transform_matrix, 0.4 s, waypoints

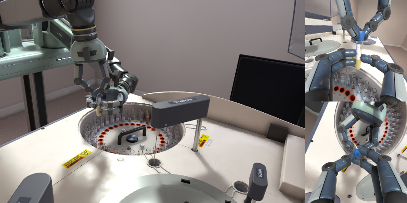R 700 -217 137, 8 15 -98, 78 60 16, 0, tips 0 -9 144, 12 14 147, -12 -3 141. L 705 -214 84, 26 -97 0, -97 -26 0, 7, tips 0 18 129, 12 -7 130, -12 -6 130. Camera 1134 -691 388, -43 81 -40, 86 50 8
right matrix: -0.620 0.780 0.082 0.700 0.782 0.605 0.154 -0.217 0.070 0.159 -0.985 0.137; gripper: 0.000; thumb: 0.000 -0.009 0.144; index: 0.012 0.014 0.147; middle: -0.012 -0.003 0.141
left matrix: 0.003 -0.967 0.255 0.705 -0.001 -0.255 -0.967 -0.214 1.000 0.003 -0.001 0.084; gripper: 0.007; thumb: 0.000 0.018 0.129; index: 0.012 -0.007 0.130; middle: -0.012 -0.006 0.130

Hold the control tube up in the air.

right matrix: -0.619 0.781 0.078 0.700 0.782 0.605 0.147 -0.217 0.068 0.153 -0.986 0.137; thumb: 0.000 0.009 0.135; index: 0.012 -0.015 0.131; middle: -0.012 -0.010 0.138
left matrix: 0.003 -0.967 0.255 0.704 -0.001 -0.255 -0.967 -0.215 1.000 0.002 -0.001 0.084; gripper: 0.034; thumb: 0.000 0.029 0.130; index: 0.012 -0.024 0.130; middle: -0.012 -0.023 0.129
